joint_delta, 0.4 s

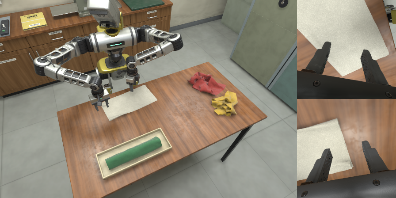R joints 105 46 -112 111 -84 76 54, 412 -186 920, 0 0 -100, 15 -99 0, 55. L joints 107 23 -110 124 -83 71 -27, 305 48 921, 0 0 -100, -83 56 0, 55. Torso joints 392. Base. Camera 1185 -157 1845, -61 22 -76, 33 94 1

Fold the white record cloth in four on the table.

R483472504454501494470493 L480404523439508502431492 B500500500
